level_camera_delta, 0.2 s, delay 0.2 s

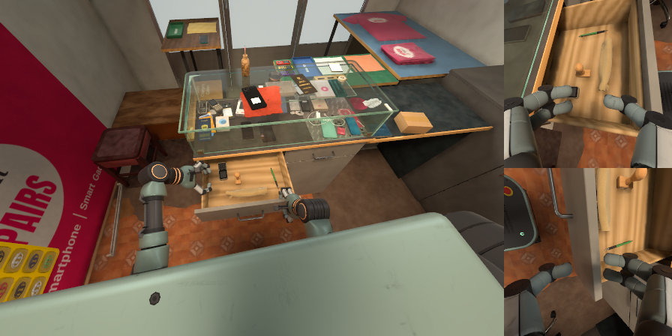R 134 695 247, -19 89 41, -8 -43 90, 40, tips 0 -29 129, 12 28 131, -12 28 130. L -181 646 343, 57 75 34, 20 28 -94, 40, tips 0 29 129, 12 -28 131, -12 -28 130. Base. Camera 841, 0 85 52, 100 0 0

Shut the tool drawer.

R527561457521503493501t500500500i500501500m500499501 L501501501500500500501t500500500i500499500m500500500 B500500500
